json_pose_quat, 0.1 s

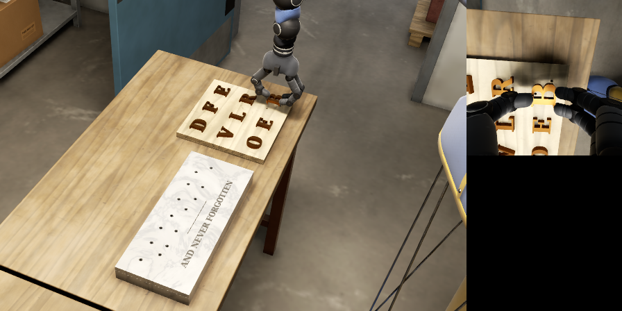R 516 -569 38, 0 0 -100, -94 34 0, 35, tips 0 -30 159, 15 27 160, -15 27 160. Base. Camera 715 916 1182, -4 -73 -69, -100 -2 8
{"arm": {"position": [0.516, -0.569, 0.038], "rotation": [0.000, -0.574, 0.819, 0.002], "gripper": 0.035, "thumb": [0.000, -0.030, 0.159], "index": [0.015, 0.027, 0.160], "middle": [-0.015, 0.027, 0.160]}, "base": [0.000, 0.000, 0.000]}

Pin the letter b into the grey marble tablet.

{"arm": {"position": [0.519, -0.566, 0.050], "rotation": [0.001, -0.570, 0.822, -0.004], "gripper": 0.020, "thumb": [0.000, -0.023, 0.155], "index": [0.015, 0.020, 0.158], "middle": [-0.015, 0.021, 0.158]}}
